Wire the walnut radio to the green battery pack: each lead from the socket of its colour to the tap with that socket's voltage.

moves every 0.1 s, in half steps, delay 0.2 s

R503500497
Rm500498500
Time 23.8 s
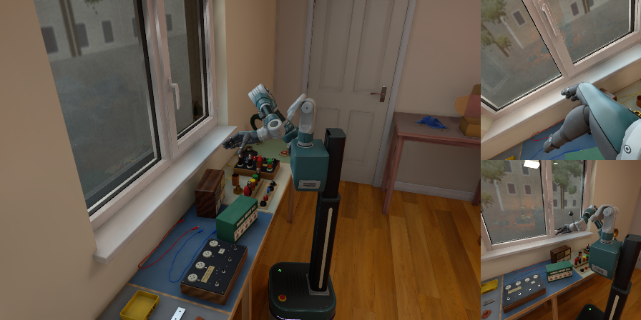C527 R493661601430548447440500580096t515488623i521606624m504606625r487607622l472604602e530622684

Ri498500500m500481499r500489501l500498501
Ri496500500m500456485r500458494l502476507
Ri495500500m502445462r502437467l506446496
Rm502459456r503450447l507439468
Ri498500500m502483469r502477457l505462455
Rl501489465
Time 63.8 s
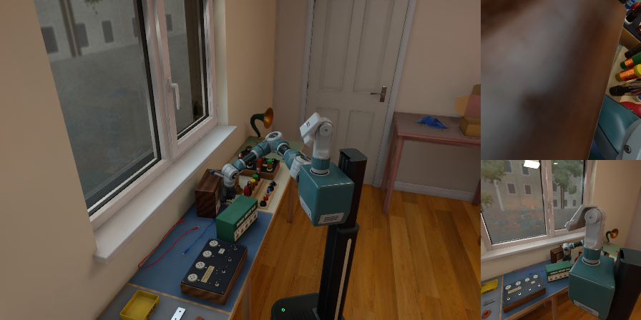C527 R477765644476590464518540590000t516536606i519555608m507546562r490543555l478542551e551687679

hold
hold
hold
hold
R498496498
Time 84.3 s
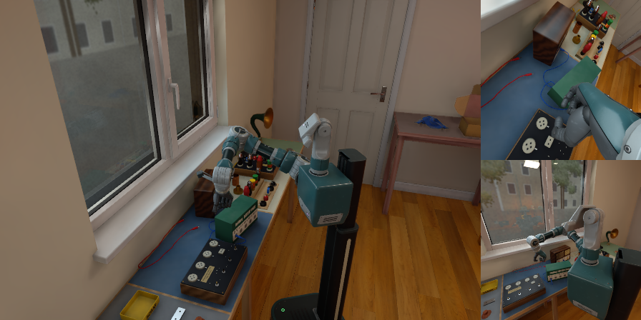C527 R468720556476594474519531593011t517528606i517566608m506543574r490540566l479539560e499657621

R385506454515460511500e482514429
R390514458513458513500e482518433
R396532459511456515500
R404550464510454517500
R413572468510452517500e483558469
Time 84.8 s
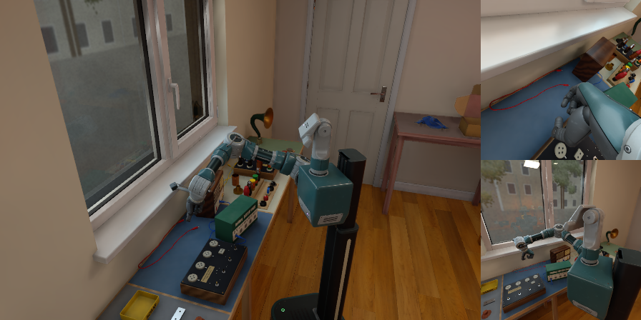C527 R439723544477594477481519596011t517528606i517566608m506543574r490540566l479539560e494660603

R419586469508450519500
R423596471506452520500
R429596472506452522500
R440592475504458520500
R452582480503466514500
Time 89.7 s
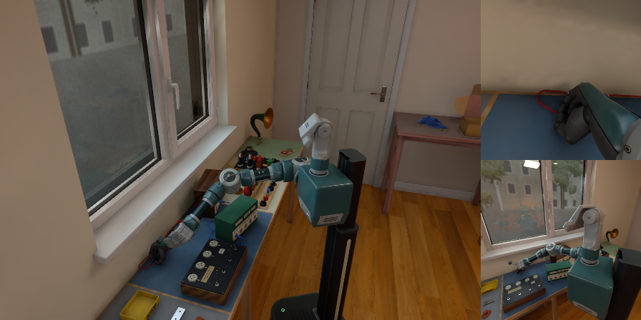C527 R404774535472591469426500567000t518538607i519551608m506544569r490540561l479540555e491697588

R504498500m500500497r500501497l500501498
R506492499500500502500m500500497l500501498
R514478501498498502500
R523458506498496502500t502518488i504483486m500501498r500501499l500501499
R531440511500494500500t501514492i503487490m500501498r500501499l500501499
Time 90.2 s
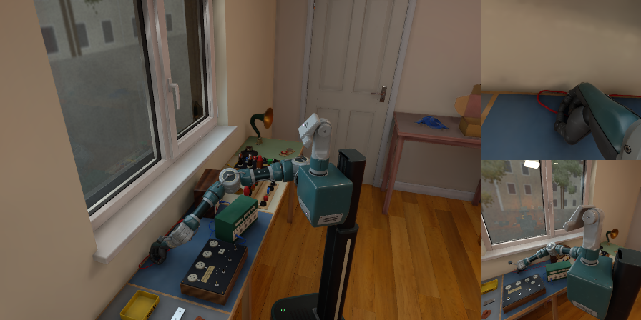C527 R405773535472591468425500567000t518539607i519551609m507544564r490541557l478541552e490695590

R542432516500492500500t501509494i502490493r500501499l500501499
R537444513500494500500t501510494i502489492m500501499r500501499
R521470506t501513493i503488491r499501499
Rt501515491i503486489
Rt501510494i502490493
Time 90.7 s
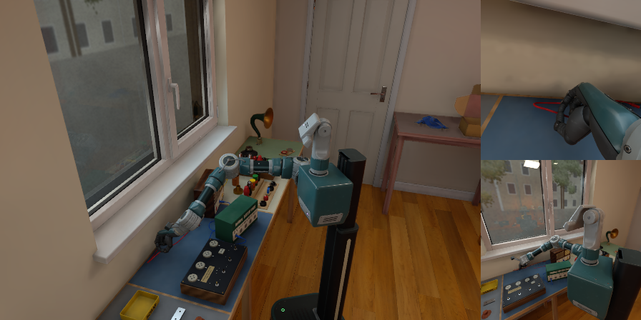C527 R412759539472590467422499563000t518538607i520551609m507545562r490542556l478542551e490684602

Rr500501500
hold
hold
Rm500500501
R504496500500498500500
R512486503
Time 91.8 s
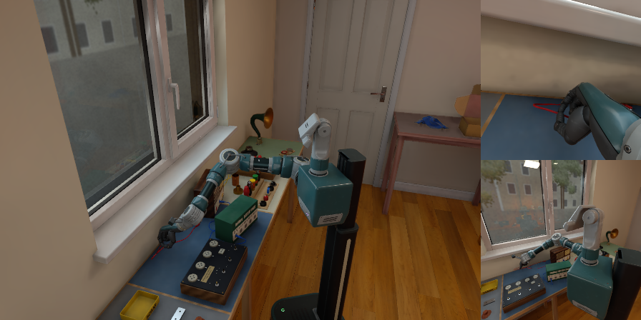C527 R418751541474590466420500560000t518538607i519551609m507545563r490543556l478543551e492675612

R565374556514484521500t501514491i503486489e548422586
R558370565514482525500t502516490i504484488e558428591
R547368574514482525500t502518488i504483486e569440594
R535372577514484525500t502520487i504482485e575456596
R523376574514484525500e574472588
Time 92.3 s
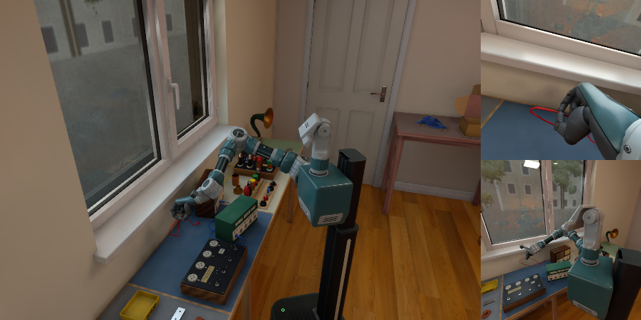C527 R433720557464589471414480548000t518538607i519551609m507545563r490543556l478543551e505656635

R514384567512486523500e569484578
R507396556510490517500t502518488i504483486e560490561
R500406542507492511500t501514491i503486489m500500499e546492542
R494418525503494508500t501510494i502490492r500500499e530490521
R489430507500498504500
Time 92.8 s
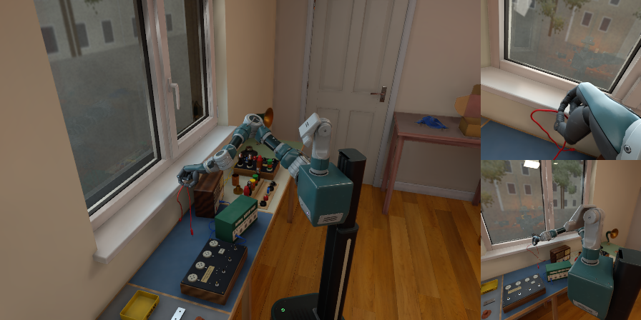C527 R437689575450583475415460534000t518539607i519551609m507545563r490543556l478543551e522651653

R485442491
R484446475500502500500
R483450463m500500501r500500501
R482454451500502500500
R481456441
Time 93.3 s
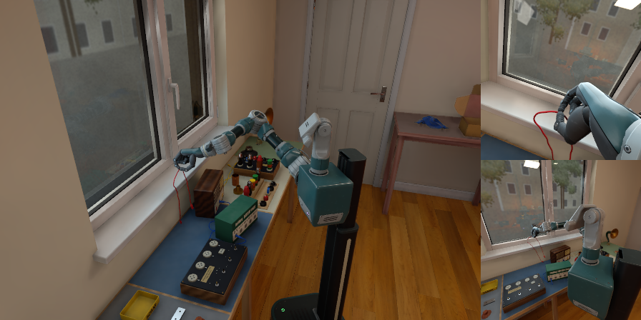C527 R433673574449582475416458533000t518539607i520551609m507545562r490543555l478542550e522645649

R480456434
R479456426e476466428
R479458418
R478460410500500502500
R478464408
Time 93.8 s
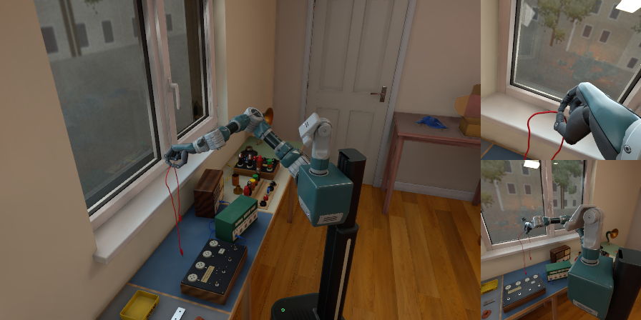C527 R427662557449583475416458534000t518539607i520551609m507545563r490543556l478543550e515636631

R476466406
R475468404
R476474406500502502500
R478478410t501512493i502488491
R481484419t501511494i502489492
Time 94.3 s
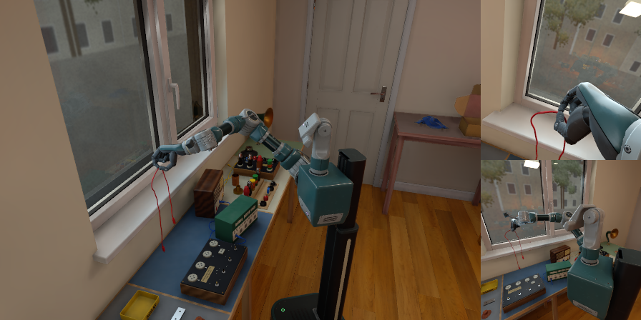C527 R420653533449583475416458534000t518539607i520551609m507545563r490543556l478543550e509633606

R484490429
R489500447t501510494i502490493
R493508463500498502500
R498518480
R502528496500498500500
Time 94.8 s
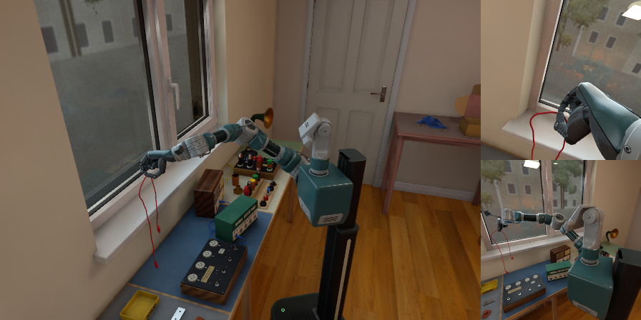C527 R415651514449582476416458534000t518539607i519551609m507545563r490543556l478543550e506636588

R507542507500500500500
R509554515500504500500
R510568521500510500500
R512580521500516500500e493512507
R512594523500524500500e491516493
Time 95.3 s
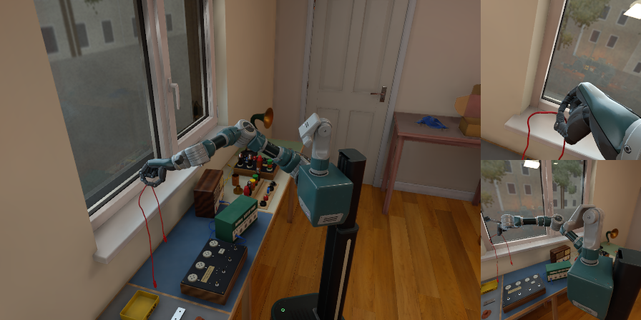C527 R415662515448582476416458535000t518539607i519551609m507545563r490543556l478543550e504639592

R514602523500532500500
R515612529498538496500e472550480
R517614535493542493500i503489492e466562483
R524614546489546487500t501513492i503487490
R531608555485550485500t502515491i504485489
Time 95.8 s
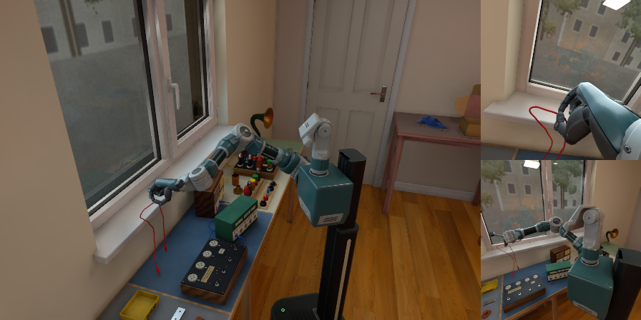C527 R418688523445583489428460556000t518539607i519551609m507545563r490543556l478543550e500648589

R538602567483552485500t502516489i504484487
R543596578481554488500t502518488i504482486
R546592588481554490500t503520486i505481484
R549592594481556492500e485538539
R547592598479560494500e488538545
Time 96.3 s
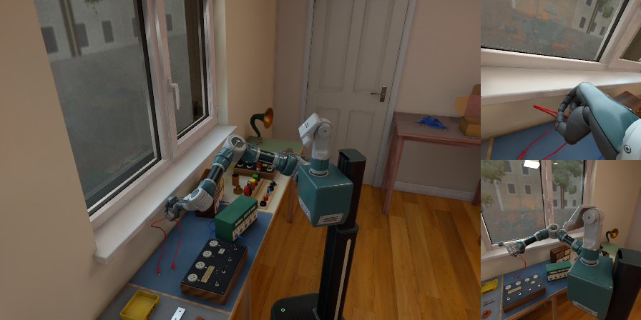C527 R427716541452588499459478588000t518539607i519551609m507545563r490543556l478543550e494659593

R545592600480562496500
R541592603480562498500
R539594603482562500500
R535594599488562501500t502518488i504483486
R530590594496560502500t502516489i504484487r500500499
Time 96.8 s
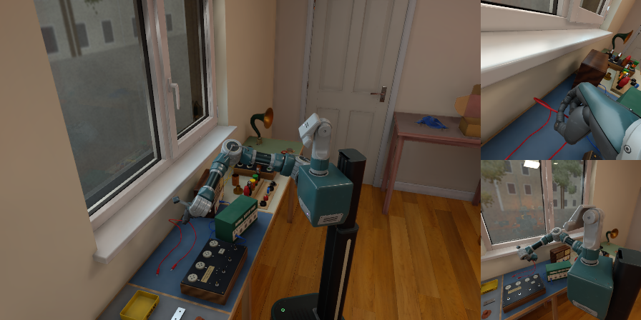C527 R438741568457590508510497599000t518539607i519551609m507545563r490543556l478543550e492671608

R526584584500556500500t501512493i503488491m500500499r500501499
R521576576502550500500t501510494i502490493
R518566565502544500500
R515554555500536500500
R509538537500526500500m500500501
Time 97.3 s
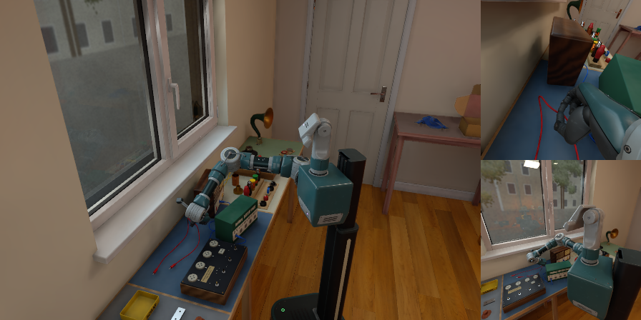C527 R444763592464590525557500582000t518539607i519551609m507545562r490544555l478542550e492686616

R506524524500516500500r500499500
R505510510
hold
hold
hold
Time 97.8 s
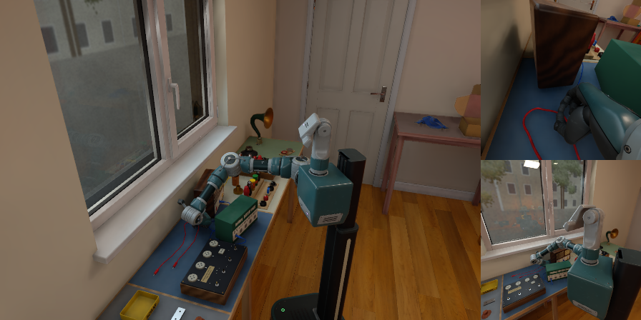C527 R446771600469590531570500571000t518539607i520551609m507545563r490543555l478542550e492690618

Rt501510494
Rt500505496i501496495m500499502r500499502l500499501
Rt500497498i499506498m500498507r500499504l501498505
Rt499491500i498513499m500500508r500498508l501497507
Rt499489501i497514500m500499509r500499505l500499504
Rl500500502
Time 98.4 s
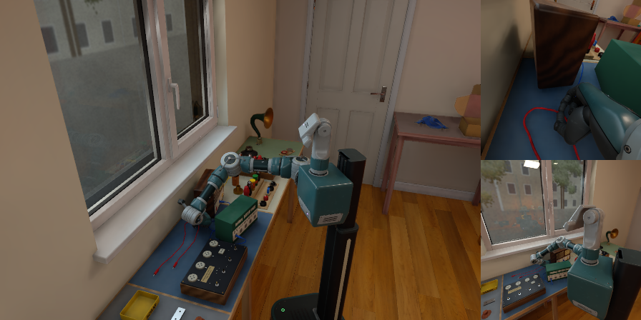C527 R446771600469590531570500571000t518536605i519557607m507544569r490541560l478540555e492690618

Rt500497500i500503500r500500502l500500502
hold
Rr500500502
Rr500500502l501500501
R502498498
R502488498
R502472498l500499501
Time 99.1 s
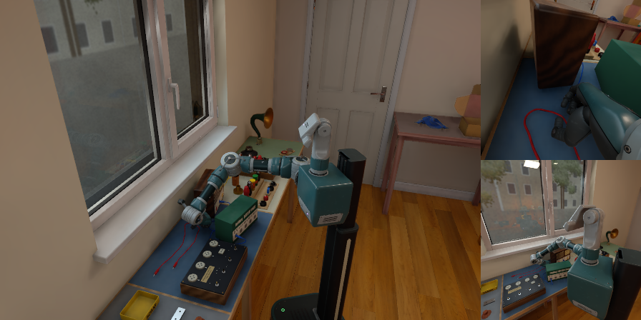C527 R446771600469590531570500571011t517528606i518565607m507543574r490541565l479540559e492690618

R499454492500492500500
R498446482500482498500
R495442466498468498500
R490446455498454496500
R487456445497442494500
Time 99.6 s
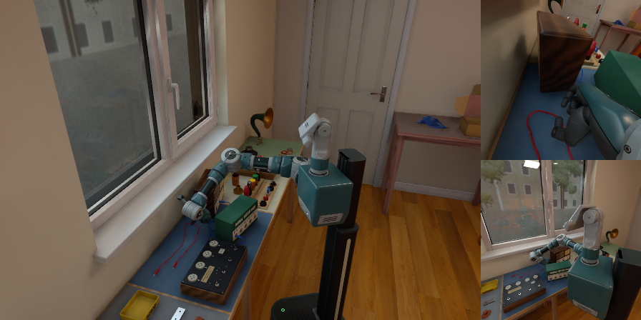C527 R445760596466591526561500580011t517528606i518565607m507543574r490541566l479539560e493683620

R487464439497438494500
R484472435497436494500
R482476435499434494500e501470488
R482484435499434494500
R482490433499434494500
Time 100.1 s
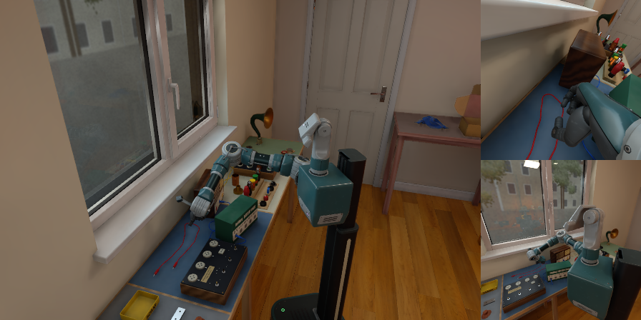C527 R440751580463593504509499600011t517528606i518565607m507543574r490541566l479539560e493674618

R482494431501434492500
R482498431501436494500
R482502431501436494500
R482506433504434496500
R480512434504434496500
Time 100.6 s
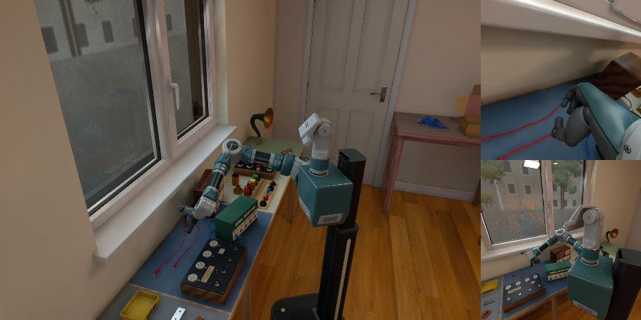C527 R436750561473595485452500588011t517528606i518565607m507543574r490541566l479539560e493671615

R480518434504436496500
R480522434506438495500
R482526437506440497500
R485530447504448498500
R490532461502460498500e495518484
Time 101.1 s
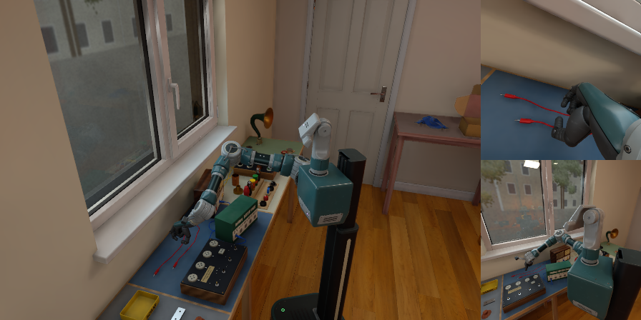C527 R431755544488597479411499547011t517528606i518565607m507543574r490541566l479539560e492674612

R494528476500478498500
R497522488500490500500
R502512496
hold
hold
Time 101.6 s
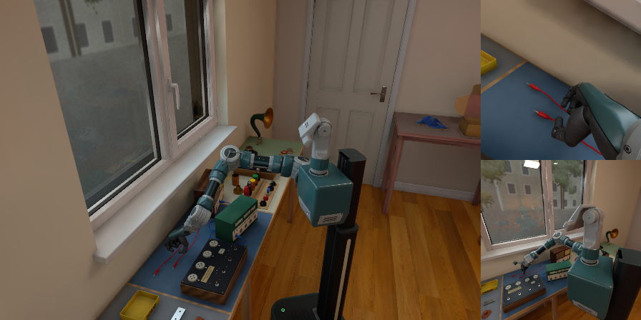C527 R429762538494597478404500528011t517528606i518565607m507543574r490541566l479539560e491677609

hold
R499504492
R499512484500498500500
R498522474500496500500
R495528470
R498532472500498500500
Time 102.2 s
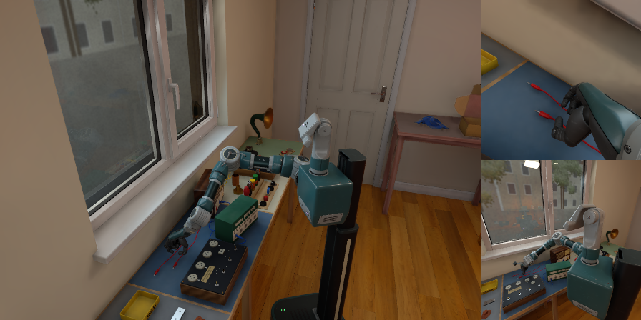C527 R429764536494597478404500527011t517528606i518565607m507543574r490541566l479539560e490679606

R498530478
R499528490500498502500
R502526496
R504520500
R502512498
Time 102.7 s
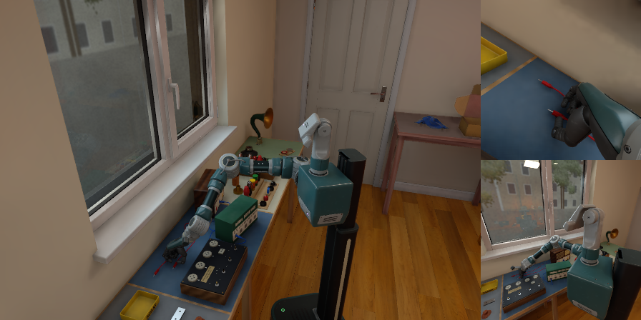C527 R427772531494597478403500525011t517528606i518565607m507543574r490541566l479539560e490685601

hold
R502502500
hold
hold
hold
hold
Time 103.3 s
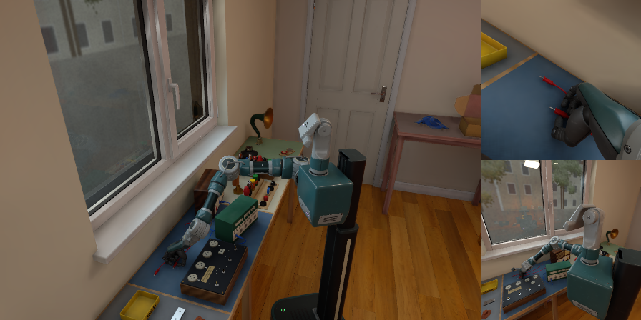C527 R428774531494597478403500525010t518529606i518565607m507543574r490541566l479539560e490687601

R504500500
R504502500
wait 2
R502498500t499504500i500496500
R502496500
Ri500495500
Rt500503500i500495500
hold
Ri500495500
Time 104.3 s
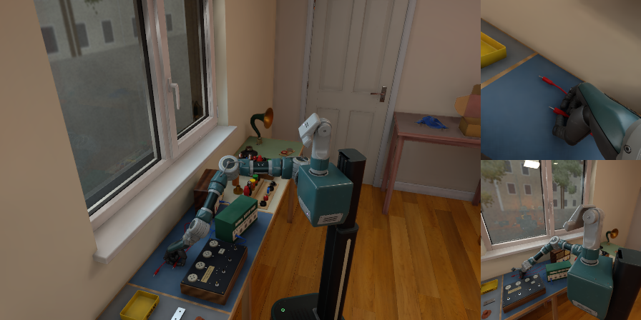C527 R428774531494597478403500525003t517533606i518560608m507543574r490541566l479539560e490686601

R502498498t500502500i500495500
Rt500498500i500499500
Rt501505497i501495496m500500498r500500499l500501499
Rt502513493i503489492m500500497r500500497l501500497
Rt503518489i504485489m500500497l501500497
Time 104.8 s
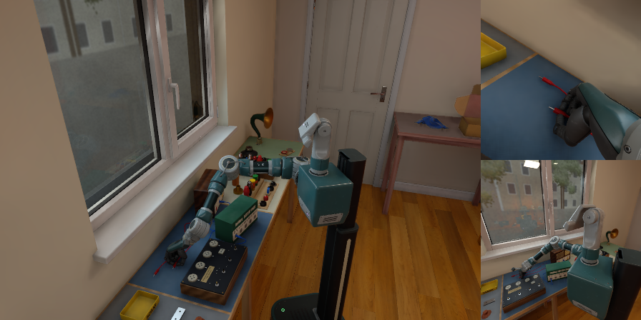C527 R428774531494597478403500525001t517534606i519556607m507543574r490541566l479539560e490686601

Rt502516491m500500497r500500497l501501497
Rt502517491i504483490m500500497r500500497l501500497
Rm500500497l500500498
Rt502517490i504483489m500500497r500500497l500500498
Rm500500497l500500498
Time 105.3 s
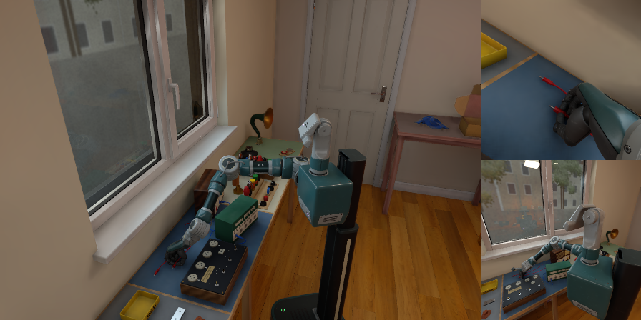C527 R428774531494597478403500525000t518536606i519555608m507543569r491541561l479539555e490686601

Rm500500497r499501497l500501498
hold
R502496498m500501498r500501498l500501498
R502486500
R504470500
R509448507500502500500m500501498r499501499l500501499
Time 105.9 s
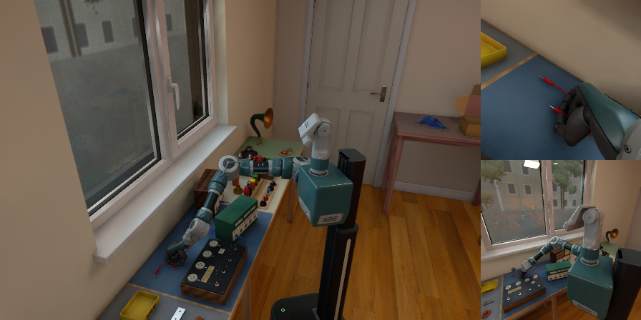C527 R428773531494597478403500525000t518536606i519555608m507544565r490541557l479540552e490686601

R516426519500504498500
R523408536500508498500
R533398549500510498500e519428561
R542396561498512498500e526428570
R546398568498514498500e535432577
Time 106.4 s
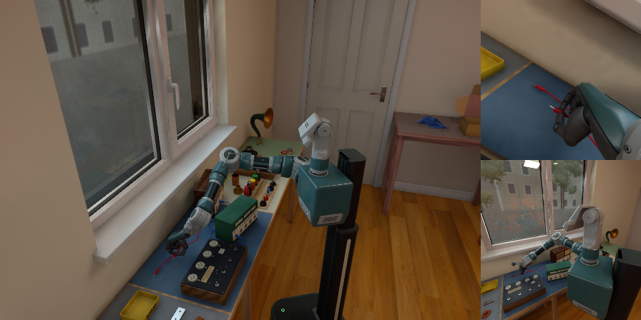C527 R431756537494597478404500529000t518536606i519555608m507545562r490542556l478541551e492672612

R546400570498514498500
R547402572500514498500
R551410576498518496500
R553424580496526496500
R558448589496534496500
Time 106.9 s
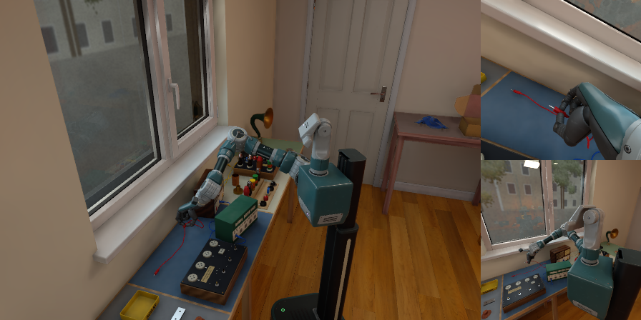C527 R442730555492597477409502541000t518536606i519555608m507545562r490542556l478541551e503657632

R563470597496542496500
R568488604494550497500e555502573
R572496608492554497500e559510575
R574500610492556497500e563522577
R572504610492556497500e567532576
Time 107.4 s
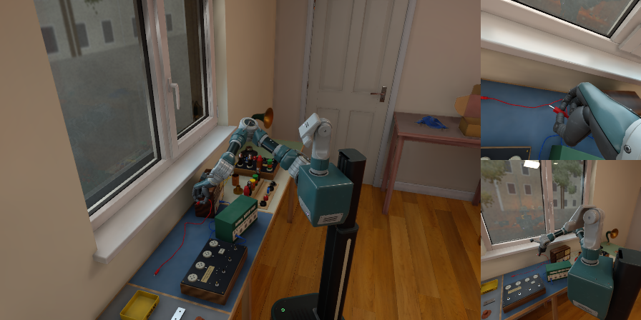C527 R457720581485596475429507570000t518536606i519555608m507545562r490542556l478541551e518656652

R570512606492558497500e567542572
R567522602492558499500e566550564
R563542593492558499500
R556560583492556501500e552574548
R546570570494550501500
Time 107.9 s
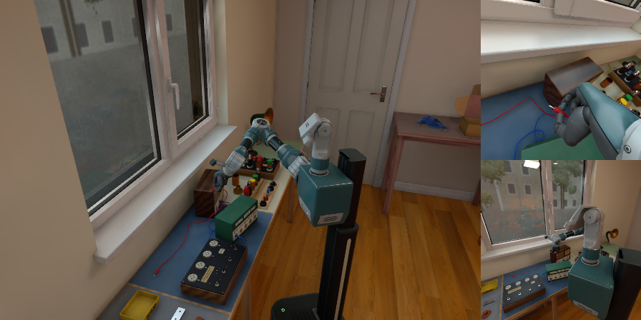C527 R474723609473594477472515595000t518536606i519555608m507545562r490542556l478541551e535667669

R539570557496542500500
R527552536498530500500e526540518
R518532520498518500500
R509514507500508500500
hold
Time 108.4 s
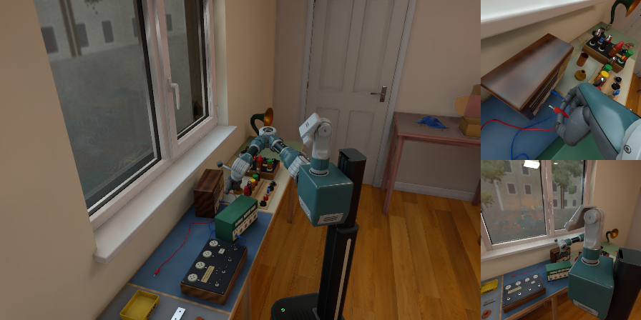C527 R484738624465592484507520598000t518536606i519555608m507545562r490542556l478541551e543680675

R502500498
hold
hold
Rt501517490i504483487r500501500
hold
R498504500500502498500
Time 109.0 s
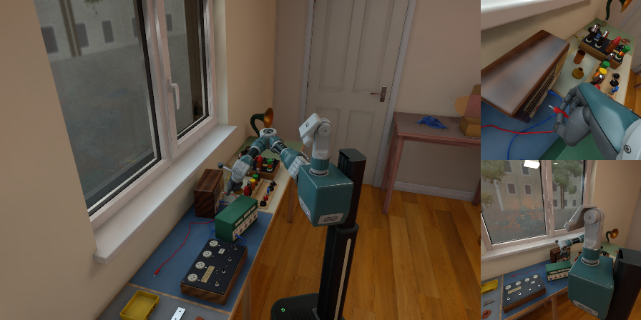C527 R484740625465592484509520598000t518536606i519555608m507545562r490542556l478541551e543680675

R492516505501502492500
R485534509503504486500
R477552512504506480500
R479566508504504482500
R486572501503502490500e467514485
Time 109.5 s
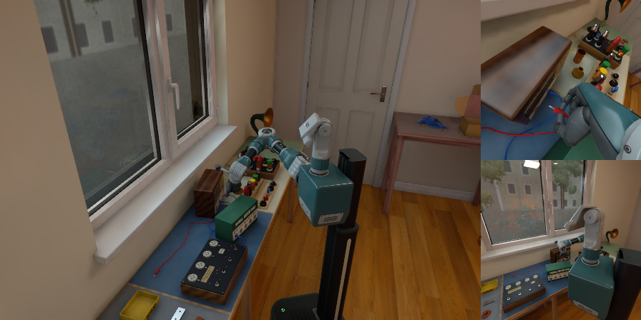C527 R482745627472595486513518597000t518536606i519555608m507545562r490543556l478541551e537679673

R496570496
R497564494e479526490
R493548495500500500500e483524491
R490526497
R486508501
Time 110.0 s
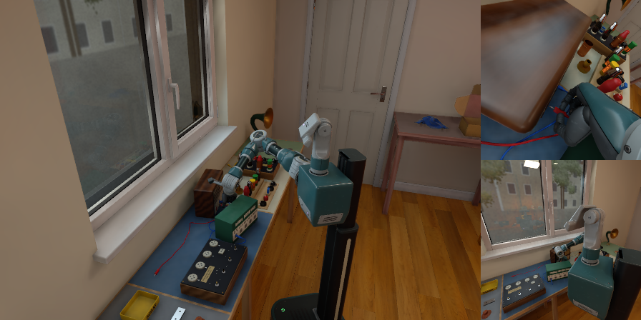C527 R479763627478597488516516598000t518536606i519555608m507545562r490543556l478541551e529683669

R484500501
R486498501
R490498501
hold
hold
